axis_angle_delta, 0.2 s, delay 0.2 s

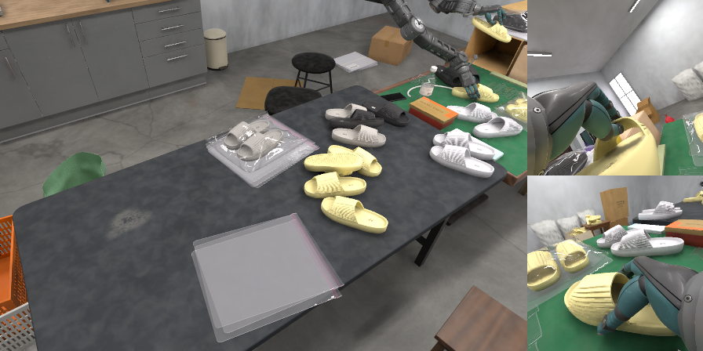R 719 -157 33, 63 22 -74, 31 -95 -1, 85, tips 16 -6 125, 21 94 125, 4 94 125, -12 93 122. L 669 71 350, 73 10 -67, -67 -9 -74, 2, tips 16 -32 124, 21 -48 125, 4 -50 123, -12 -46 121. Base. Camera 819 -2374 1053, -44 59 -68, 80 60 1

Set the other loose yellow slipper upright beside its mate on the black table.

right position: 0.1 -0.1 0.4; rotation: 0.91 0.42 -0.04 0.1; gripper: 6.4; thumb: 0.0 1.2 0.3; index: 0.0 -1.3 0.0; middle: 0.0 -0.8 0.0; ring: 0.0 -0.5 0.0
left position: 0.0 0.0 0.0; gripper: 0.0; thumb: 0.2 -1.6 -0.6; index: -0.1 0.7 -0.3; middle: 0.0 0.2 -0.1; ring: 0.0 0.2 -0.1
base: 0.0 0.0 0.0
